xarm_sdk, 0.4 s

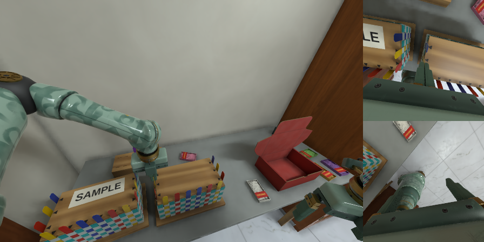R 357 -281 1038, 0 0 -100, 0 -100 0, 110. L 368 207 984, -1 0 -100, 53 -85 -1, 0. Base. Camera 146 27 1410, 80 25 -55, 30 -95 0
right.set_servo_cartesian([356.8, -281.4, 1037.6, 180.0, 0.2, 0.0])
right.set_gripper_position(850)
left.set_servo_cartesian([368.0, 206.6, 983.5, -179.6, 0.3, 31.8])
left.set_gripper_position(1)
base.move(0.0, 0.0, 0.0)

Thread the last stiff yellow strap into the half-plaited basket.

right.set_servo_cartesian([356.6, -281.5, 1037.3, 180.0, 0.2, 0.0])
left.set_servo_cartesian([368.4, 206.8, 955.8, -179.9, 0.2, 31.8])
base.move(-0.1, 0.0, 0.0)
